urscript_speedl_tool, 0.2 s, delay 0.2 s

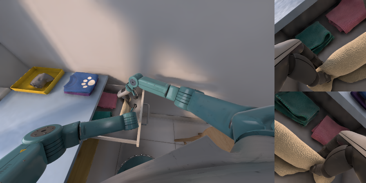R -85 625 355, 13 99 -11, -98 14 11, 5, tips 16 31 126, 22 51 126, 4 51 125. L -102 625 198, 16 98 14, 98 -14 -11, 5, tips 16 -31 126, 20 -51 126, 5 -50 126. Base. Head -20 54. Camera 1247, 0 81 58, 100 0 0

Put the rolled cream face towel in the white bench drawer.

speedl(in_tool([0.000, 0.000, 0.000, 0.00, 0.00, 0.00]), a=5) # right
rq_move(246) # right
set_thumb([-0.005, -0.086, 0.016]) # right
set_index([0.007, 0.101, 0.023]) # right
set_middle([-0.001, 0.082, 0.013]) # right
speedl(in_tool([0.000, 0.000, 0.000, 0.00, 0.00, 0.00]), a=5) # left
rq_move(255) # left
set_thumb([0.000, 0.000, 0.000]) # left
set_index([0.000, 0.000, 0.000]) # left
set_middle([0.000, 0.000, 0.000]) # left
set_base([0.000, 0.000, 0.00])
set_head([0.00, 0.00])
